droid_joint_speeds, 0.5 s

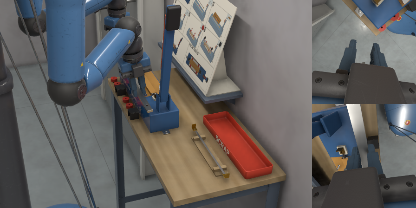R joints -34 -15 119 -5 -98 133, 323 -75 121, 13 -2 -99, -98 17 -13, 17. L joints 5 -4 110 0 -106 -70, 403 246 128, 0 -1 -100, -90 -43 0, 30. Torso joints 819. Base. Camera -326 -1362 974, 41 74 -53, 88 -48 0

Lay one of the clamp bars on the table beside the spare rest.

[0.85, -0.35, 0.19, 0.09, 0.22, -0.83, 0.91, 0.00, 0.00, 0.00, 0.00, 0.00, 0.00, 0.68, 0.000, 0.000, 0.000, 0.000]
